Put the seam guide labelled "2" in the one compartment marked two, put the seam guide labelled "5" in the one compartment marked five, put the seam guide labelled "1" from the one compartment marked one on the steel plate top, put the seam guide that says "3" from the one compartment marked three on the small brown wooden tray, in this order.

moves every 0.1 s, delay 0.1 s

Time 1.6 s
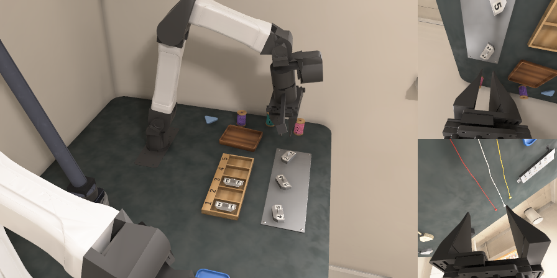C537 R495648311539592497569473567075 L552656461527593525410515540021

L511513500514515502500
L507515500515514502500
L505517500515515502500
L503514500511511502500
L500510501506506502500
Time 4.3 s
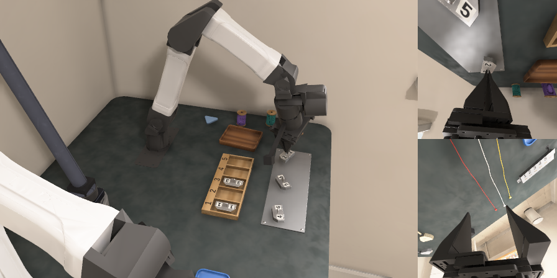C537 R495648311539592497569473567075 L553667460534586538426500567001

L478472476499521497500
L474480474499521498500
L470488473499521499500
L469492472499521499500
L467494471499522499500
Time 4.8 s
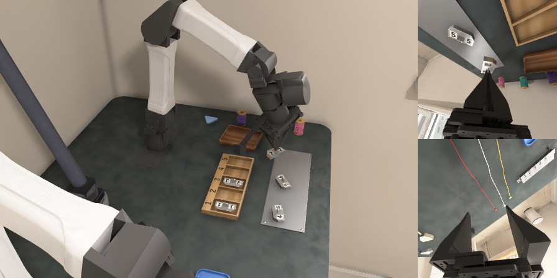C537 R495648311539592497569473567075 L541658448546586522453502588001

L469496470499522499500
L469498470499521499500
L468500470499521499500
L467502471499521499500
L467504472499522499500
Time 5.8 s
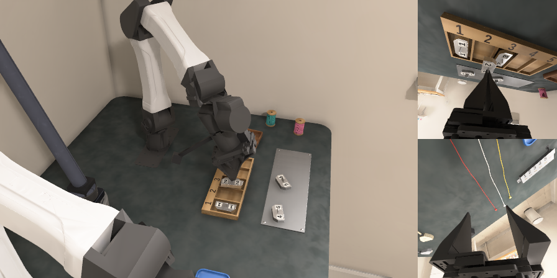C537 R495648311539592497569473567075 L513664422550586486521504598001

hold
hold
hold
L500501493
L500505489
L499511492500501500500
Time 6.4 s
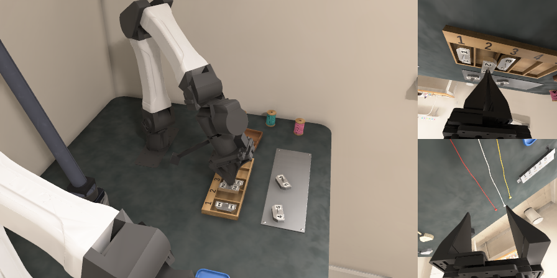C537 R495648311539592497569473567075 L512665421549585483526504596001

L498515497500501501500
L498514500
L498511500500500500520
L500506500500500500500
L500505500
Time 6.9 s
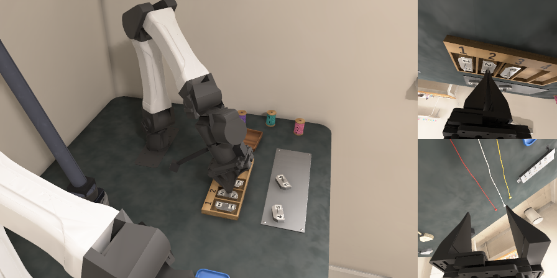C537 R495648311539592497569473567075 L512670419549585482527505596017

hold
L499504501
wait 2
L503490501500503500500
L507478502500507499500
L514470503499512499500
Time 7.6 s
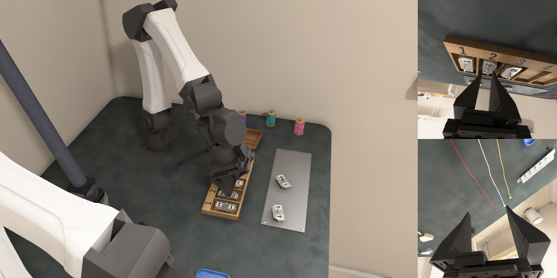C537 R495648311539592497569473567075 L513668420548586482529504596021

L520471505499516499500
L525477508499519499500
L526484509500520499500
L527489510500520500500
L527492509501519500500
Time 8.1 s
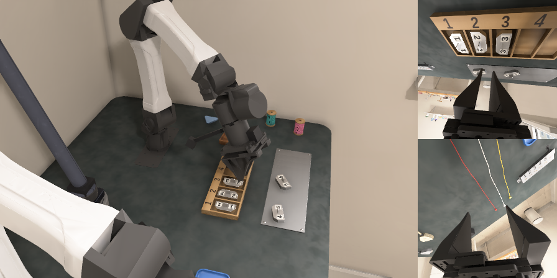C537 R495648311539592497569473567075 L523659424542585469555503583021

L528495510501519500500
L528496510501519500500
L530498511501520500500
L530500511500520500500
L530503511500520500500
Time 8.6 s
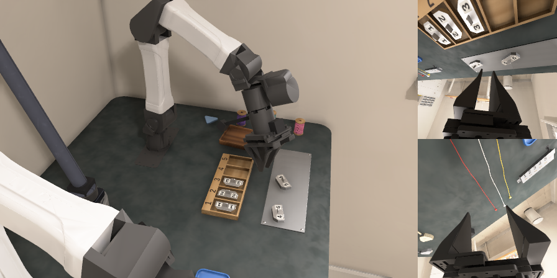C537 R495648311539592497569473567075 L537657429531585458580501560021

L528505510500519500500
L522509507500519500500
L515512505500518500500
L508509503500512500500
L504504501
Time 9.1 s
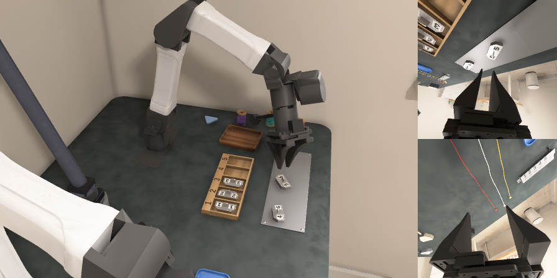C537 R495648311539592497569473567075 L547661433517585450595500533021

hold
L501500500500500501500
hold
hold
L500511499501501500500
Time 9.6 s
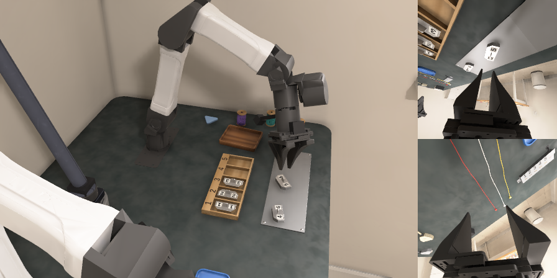C537 R495648311539592497569473567075 L547661433516585450595500531021

L500521497502501499500
L499525499502500498500
L497523500
L497519501
L499515500
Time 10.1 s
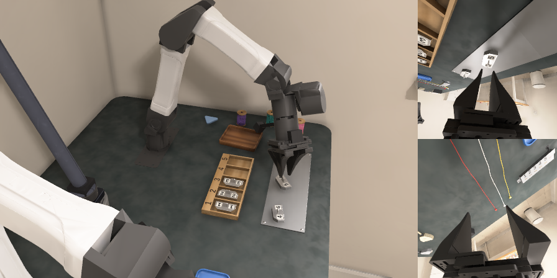C537 R495648311539592497569473567075 L548668432518585451595497530021

L499511500
hold
hold
L498505500501501501479
hold
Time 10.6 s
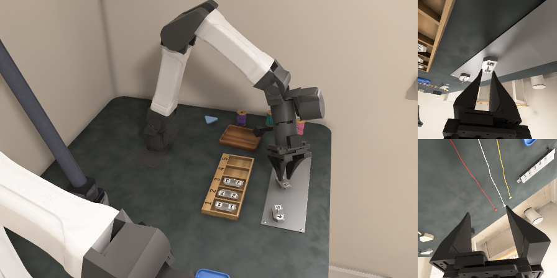C537 R495648311539592497569473567075 L548670432518585451595497530021

hold
hold
L499505501
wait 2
L498491500500499500500
L497479501500496500500
L492471504500490500500
L488465508500483500500
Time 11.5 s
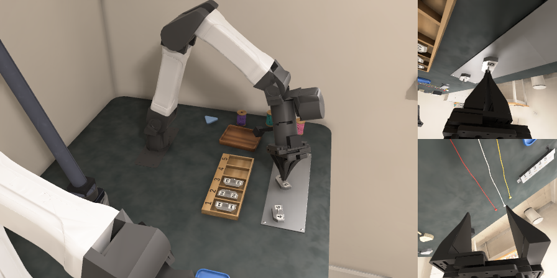C537 R495648311539592497569473567075 L546668433518586452594499533001

L488467509499480497500
L484477512499479498500
L479486515499480500500
L477491517499480500500
L477493518499479500500
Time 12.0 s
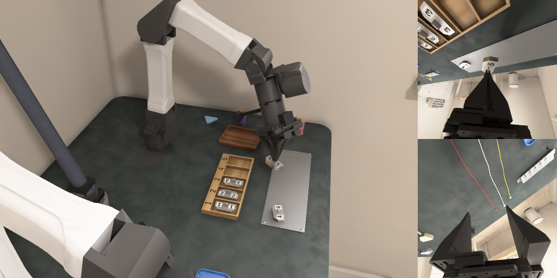C537 R495648311539592497569473567075 L539656438534585460579498562001

L478496519499479499500
L479500517499480499500
L477504518499479499500
L478507518499479499500
L480511516498479499500
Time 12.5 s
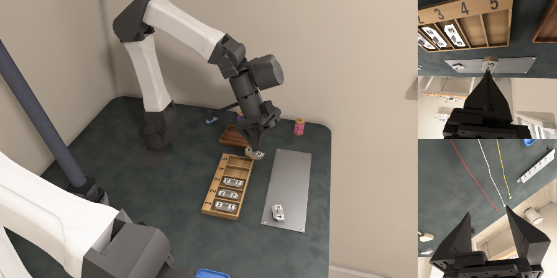C537 R495648311539592497569473567075 L527657447545585473552499585001

L485515512498479499500
L491516508499481499500
L496511504499487498500
hold
hold
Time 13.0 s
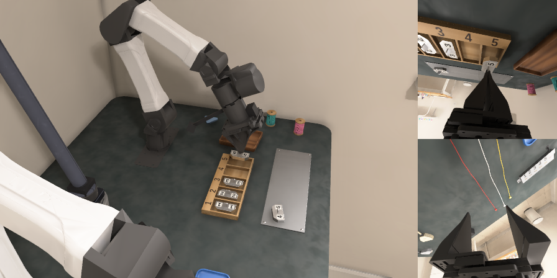C537 R495648311539592497569473567075 L521663452550585486526501597001

hold
L501506501500500500500
L500513502499500501500
L500515501
L501514501
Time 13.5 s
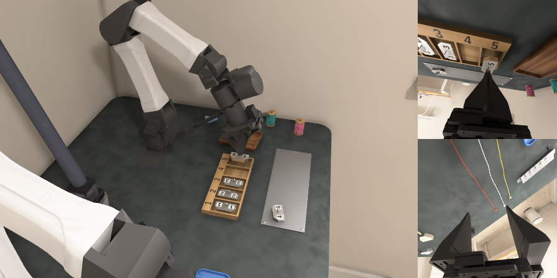C537 R495648311539592497569473567075 L521666453550585485526502597001

L502511500
L501509500500500501520
L501506500
L501504500500500500500
hold
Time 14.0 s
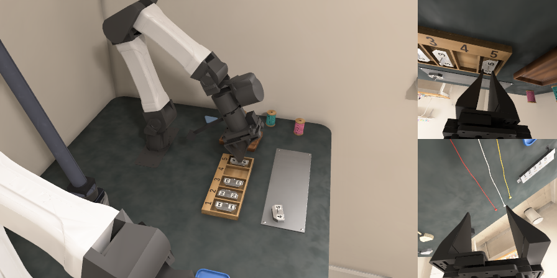C537 R495648311539592497569473567075 L522669453549586485526502597021

hold
hold
L499488496500500500500
L498474490
L495467476
L491470462
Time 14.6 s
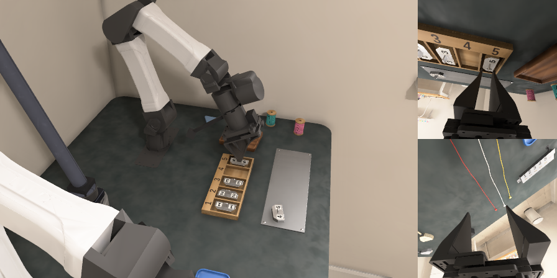C537 R495648311539592497569473567075 L521664450549586486525502597021

L487477452500500499500
L486485449500499500500
L486492446
L485496444
L486500448500500499500
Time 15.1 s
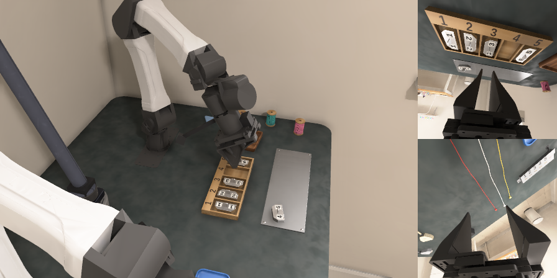C537 R495648311539592497569473567075 L514656422549586485525503597021

L488505454499500499500
L490512469
L493515481
L497510492501499499500
L499507497
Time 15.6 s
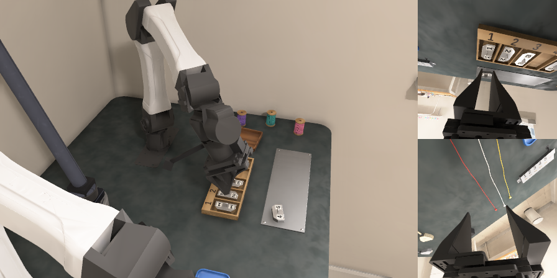C537 R495648311539592497569473567075 L510660409550585484525504597021

L500505499501500500500
hold
hold
L499511500500500501500
L498519499
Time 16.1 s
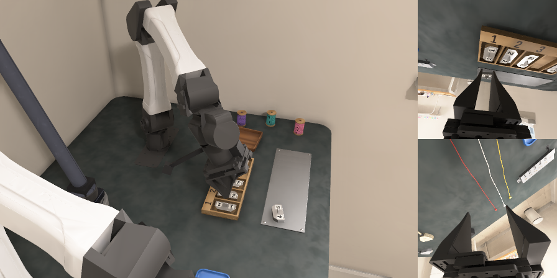C537 R495648311539592497569473567075 L510661409550585484525503597021

L497522500500500502500
L499520501
L499516500
L500513501
L500509501
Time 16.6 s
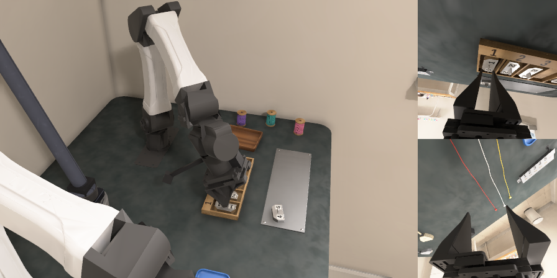C537 R495648311539592497569473567075 L510669408549585484525504597021

hold
hold
L499505501501499501479
hold
L500504502
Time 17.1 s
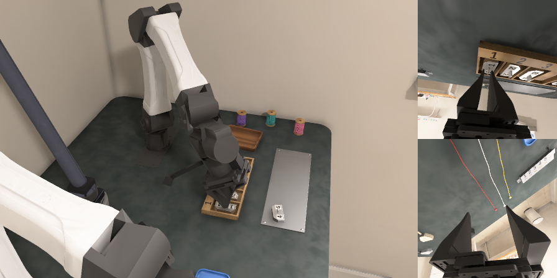C537 R495648311539592497569473567075 L509670408549586484524504597001

hold
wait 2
L503490502500500500500
L507477503499500500500
L516467505
L524465506498500499500
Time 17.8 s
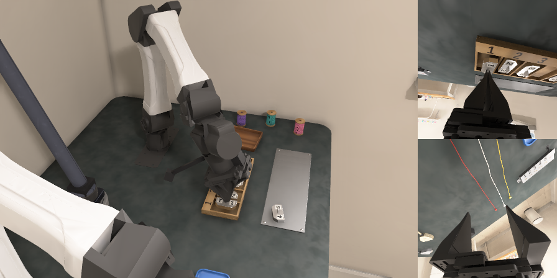C537 R495648311539592497569473567075 L512664410548586485524503597001

L532473509499500499500
L536482512
L542490512
L546496510499500499500
L547501510
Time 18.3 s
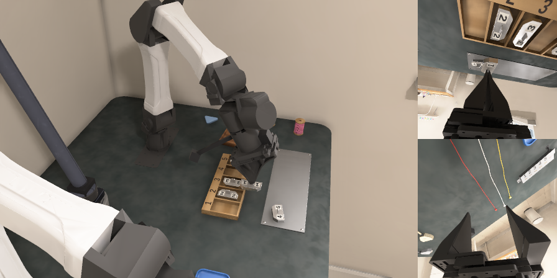C537 R495648311539592497569473567075 L530657416549586485524503597001

L547504512
L544507513500501499500
L540510512
L529515509500500499500
L519518506500500500500
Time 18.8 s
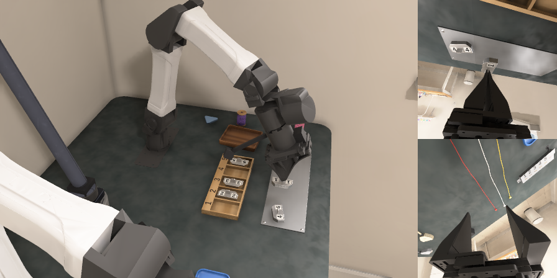C537 R495648311539592497569473567075 L547662423550586485525502597001

L511512503
L505506500
hold
hold
L501509500499500501500
L500515499
